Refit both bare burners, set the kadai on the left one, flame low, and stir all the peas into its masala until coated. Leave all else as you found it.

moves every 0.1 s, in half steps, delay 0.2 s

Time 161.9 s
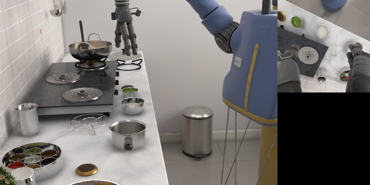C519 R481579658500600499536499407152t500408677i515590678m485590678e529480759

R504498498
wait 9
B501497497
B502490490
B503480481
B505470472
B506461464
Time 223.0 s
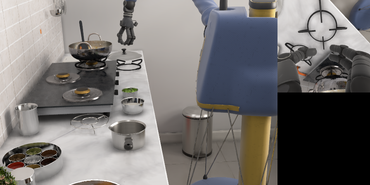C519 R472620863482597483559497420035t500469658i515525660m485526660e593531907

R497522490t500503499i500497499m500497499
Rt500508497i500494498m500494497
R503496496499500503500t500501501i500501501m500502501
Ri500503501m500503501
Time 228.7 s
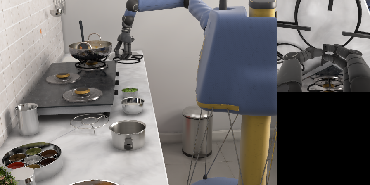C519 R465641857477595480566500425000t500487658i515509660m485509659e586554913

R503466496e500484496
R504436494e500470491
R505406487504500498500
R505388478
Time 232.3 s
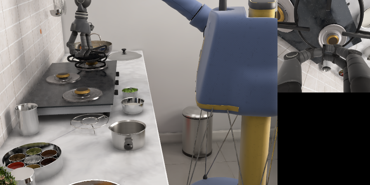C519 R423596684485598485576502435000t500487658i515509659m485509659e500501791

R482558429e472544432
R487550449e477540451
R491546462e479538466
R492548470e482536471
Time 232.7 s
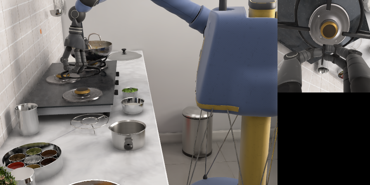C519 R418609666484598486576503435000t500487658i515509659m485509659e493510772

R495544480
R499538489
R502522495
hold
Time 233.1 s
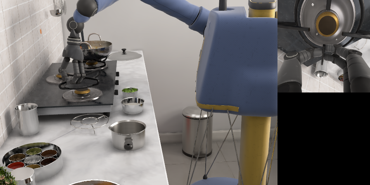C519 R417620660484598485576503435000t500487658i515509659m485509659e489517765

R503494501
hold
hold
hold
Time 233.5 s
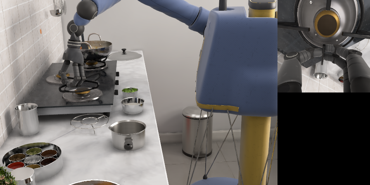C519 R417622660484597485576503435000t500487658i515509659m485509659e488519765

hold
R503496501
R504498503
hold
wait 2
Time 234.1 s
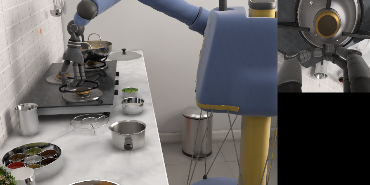C519 R417622660484597485576503435000t500487658i515509659m485509659e488519766

R504510498501498502500
R505522497500496504500
R505528497500496504500
R504524498500496504500
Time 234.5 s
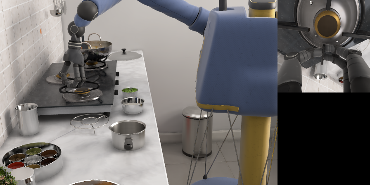C519 R417624660483597485577504436000t500487658i515509659m485509659e488519766

R504512498
hold
hold
hold
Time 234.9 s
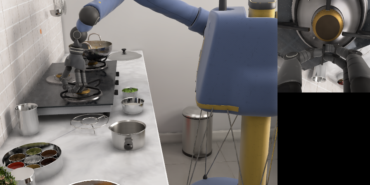C519 R417629660480597484578506438000t500487658i515509659m485509659e486522767

hold
R502500499
R502506499
R503508501
R503508501
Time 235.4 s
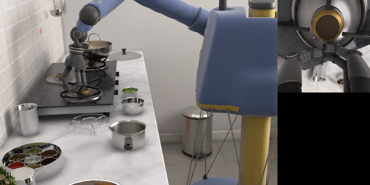C519 R417629660480597484578506438000t500487658i515509659m485509659e486522767

R502496499i500486489m500491498
R502494499
hold
hold
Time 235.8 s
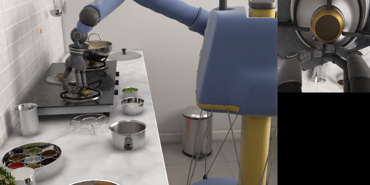C519 R417630660480597484578506438000t500487658i515508659m485509659e486522767

hold
hold
R503498501500500500500t500508496i500491494m500494498
Rt500501499i500498499m500499500
Rt500499500i500501500m500501500
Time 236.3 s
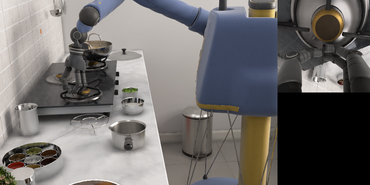C519 R417630660480597484578506438000t500487658i515508659m485509660e486522768

Rt500498500i500502499m500503500
Rt500497500i500503499m500503500
Rt500494500i500507499m500508500
Rt500487500i500514500m500513500
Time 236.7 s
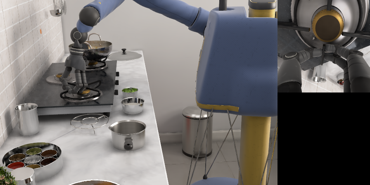C519 R417630660480597484578505438004t500484659i515511660m485511660e486522768

Rt500491500i500511501m500511500
Rt500496500
hold
hold
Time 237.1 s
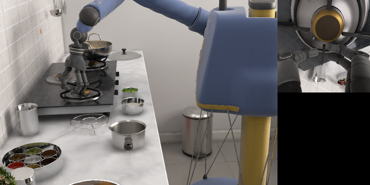C519 R417630660480597484578505438027t500474659i515523660m485523660e486522768

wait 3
R502490499
R502466499
R503442501
R503428505
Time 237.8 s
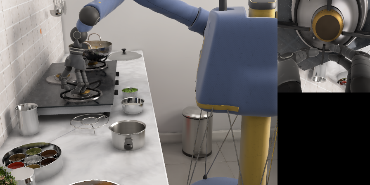C519 R417629660480597484578505438028t500474659i515524660m485525660e486522768

R503422521
R506416550e526452541
R509416580
R512426603500502500500
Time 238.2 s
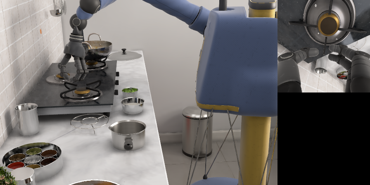C519 R417613663480597484578506438028t500474659i515524660m485525660e490515770

R513440616501506497500
R514450622501510497500e529470597
R514458622501514497500e532474595
R514462622501518497500e533480593
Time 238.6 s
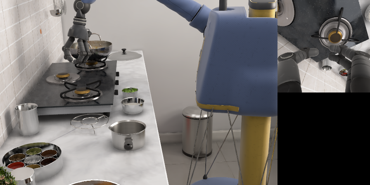C519 R420599685480597484576505435028t500474659i515524660m485525660e496505788

R514466622503520496500e533486588
R515468624503522496500e535488587
R515470624503524496500e539490586
R515472624501524497500e540492583
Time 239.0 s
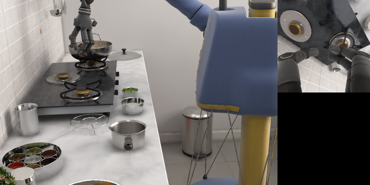C519 R423591712478597487567505426028t500474659i515524660m485525660e504500810

R513474625501526497500e542494579
R513476625501528497500e556476566
R513476625504528498500e565470557
R515474624504528498500e557482559
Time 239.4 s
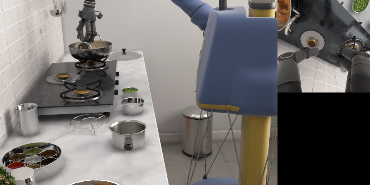C519 R425585740477597490552503415028t500474659i515524660m485525660e514498830

R513478625502530499500e549498565
R511482625502530499500e558486556
R511484625502530499500e564480547
R512482623500530500500e559490549
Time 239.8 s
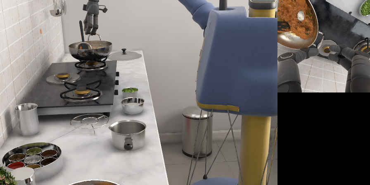C519 R428581768476597495532503405028t500474659i515524660m485525660e528493844

R513486625501530502500e549506556
R510490628501528502500e545514556
R509492626501528502500e540516552
R509494626501528502500e538520551
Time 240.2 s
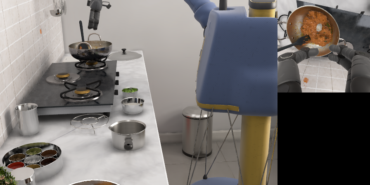C519 R430578796475597500511502401028t500474659i515524660m485525660e541491856

R509496624501528502500e534520548
R508500623501526502500e533524546
R505506622502526504500e530526543
R504514624504524503500e525530543
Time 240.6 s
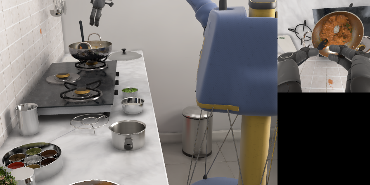C519 R432578824474597504490501400028t500474659i515524660m485525660e551495867

R501520623502522504500e523532542
R498530621502522504500e518538542
R494540616502520504500e507542539
R485552607502516504500e499544534
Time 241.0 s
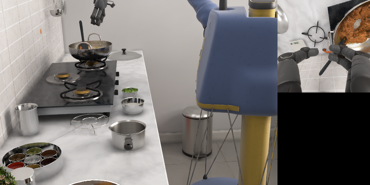C519 R432582852473596508473500404028t500474659i515524660m485525660e558501877

R475564592502514504500e483556535
R460582570
R446596544503504501500
R436604511
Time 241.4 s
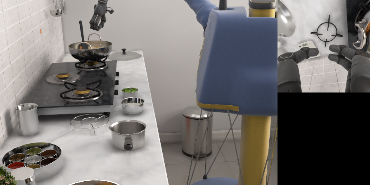C519 R428594874473596510462499407028t500474659i515524660m485525660e558510885

R433602485e430550489
R440596476502500504500e434546487
R449584478
R465564483e460554504
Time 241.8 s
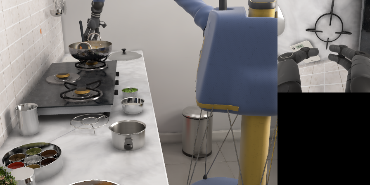C519 R414617877474596511461500408028t500474659i515524660m485525660e545521885

R480544490e475556512
R493520495
hold
R501496493
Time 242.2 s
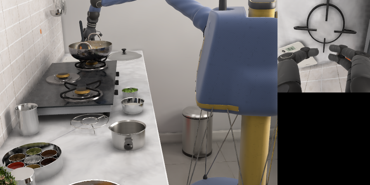C519 R408630875473596512460500408028t500474659i515524660m485525660e537530885

hold
hold
hold
R501496497
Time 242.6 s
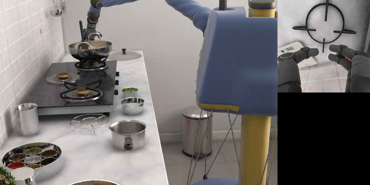C519 R407631875473595512461500408028t500474659i515524660m485525660e537532885

hold
R500494496
R501494493
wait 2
R500500500t500501500m500499500
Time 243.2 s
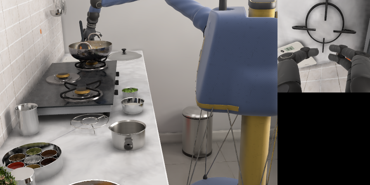C519 R407630874473595512461500408028t500474659i515524660m485525660e536531885

R494520501
R487544502
R484558503500502500500
R484556503
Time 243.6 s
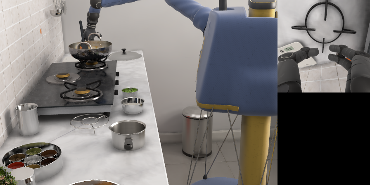C519 R407632875473595512461500408027t500475659i515524660m485524660e536533885

R489544501
R494530501e486544509
R496520500e489542510
R496522502
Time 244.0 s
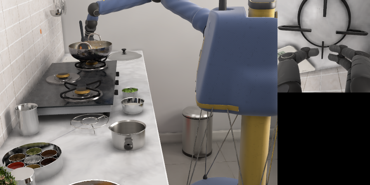C519 R403645876474596512460500408026t500475659i515524660m485524660e531539885

R493520499
R495518498
R497508499
hold
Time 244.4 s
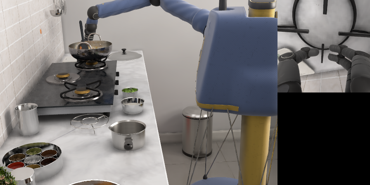C519 R402650876473596512460500408026t500475659i515524660m485524660e529545886

hold
hold
Rt500504500i500496500m500496500
Rt500505500i500495500m500495500
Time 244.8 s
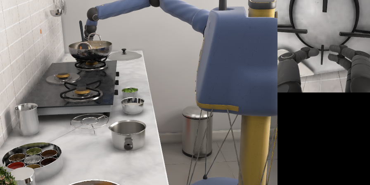C519 R401652877473596512460500408026t500475659i515524660m485524660e529546886

Ri500495500m500495500
Rt500503500i500495500m500495500
Rt500503500i500495500m500495500
Rt500503500i500495500m500495500
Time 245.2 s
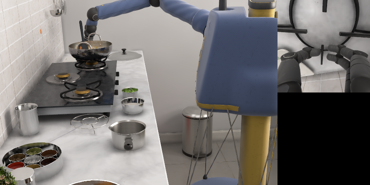C519 R401652876473596512460500408017t500480659i515519660m485519660e529546886

Rt500503500i500495500m500495500
Rt500498500i500495500m500495500
Ri500495500m500495500
Ri500495500m500495500
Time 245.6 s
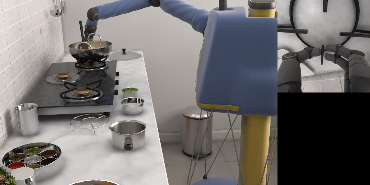C519 R401652877473596512460500408008t500483659i515513660m485513660e529546886

Rt500502500i500500499m500500499
Rt500507497i500498498m500498498
Rt500511494i500495496m500494496
Rt500515491i500490494m500489494
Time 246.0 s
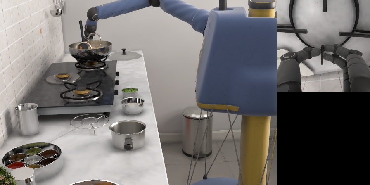C519 R401652876473596512460500408006t500481659i515509659m485509660e529546886

Rt500514492i500489494m500488493
Ri500490495m500488494
Ri500490495
hold
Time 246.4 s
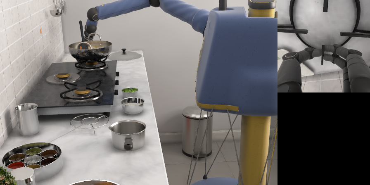C519 R401652877473596512460500408000t500485657i515508658m485508659e529546886

hold
R501470497
R501448497
R501438497
R504448498i500488493
R501468497e493488490
